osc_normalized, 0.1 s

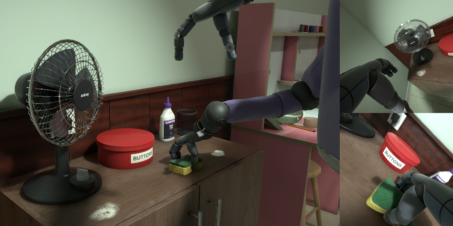R 466 -411 820, 0 0 -100, 72 -70 0, 45, tips 17 6 105, 26 67 107, 7 67 107. L 470 -79 1184, 0 0 -100, -100 0 0, 83, tips 17 11 104, 26 -92 107, 7 -92 107. Camera 573 556 1225, -6 -97 -24, -100 5 2

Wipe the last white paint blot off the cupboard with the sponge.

[-0.068, -0.081, 0.006, 0.000, 0.000, 0.000, 0.29, 0.000, 0.000, 0.000, 0.000, 0.000, 0.000, 0.000, 0.000, 0.000, 0.000, -0.001, 0.000, 0.000, 0.000, 0.000, -1.00, 0.000, 0.000, 0.000, 0.000, 0.000, 0.000, 0.000, 0.000, 0.000]
